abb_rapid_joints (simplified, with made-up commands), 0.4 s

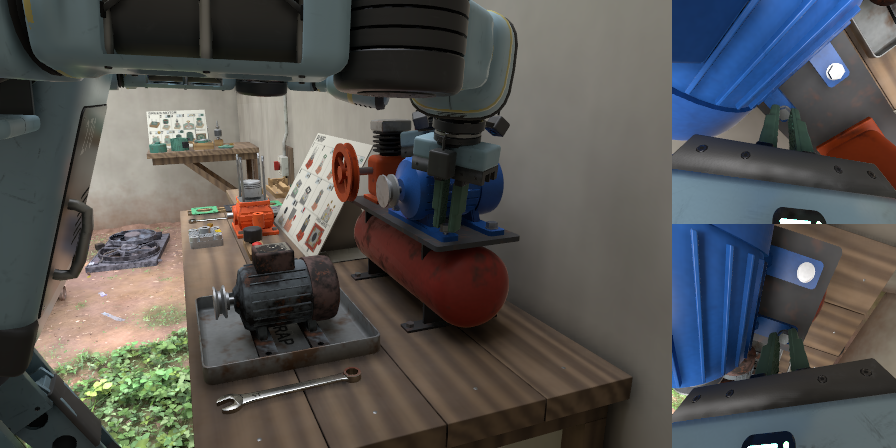R joints 105 23 -92 76 -87 78 24, 571 -99 192, 1 15 -99, 46 -88 -13, 14. L joints 106 2 -96 31 -77 80 -118, 656 72 193, 0 -17 -99, -55 83 -14, 14. Torso joints 465. Base. Camera 185 -695 378, 32 91 -26, 94 -34 -2
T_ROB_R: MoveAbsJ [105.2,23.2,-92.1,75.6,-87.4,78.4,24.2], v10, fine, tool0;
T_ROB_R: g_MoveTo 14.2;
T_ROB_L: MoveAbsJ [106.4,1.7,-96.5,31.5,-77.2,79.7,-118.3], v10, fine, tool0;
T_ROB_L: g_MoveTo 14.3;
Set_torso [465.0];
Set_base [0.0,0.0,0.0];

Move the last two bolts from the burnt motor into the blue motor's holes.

T_ROB_R: MoveAbsJ [105.7,23.4,-93.3,75.4,-86.0,77.4,71.7], v20, fine, tool0;
T_ROB_R: g_MoveTo 0.0;
T_ROB_L: MoveAbsJ [105.9,1.8,-94.8,31.7,-78.8,79.7,-159.1], v20, fine, tool0;
T_ROB_L: g_MoveTo 25.4;
Set_base [0.1,0.0,0.0];
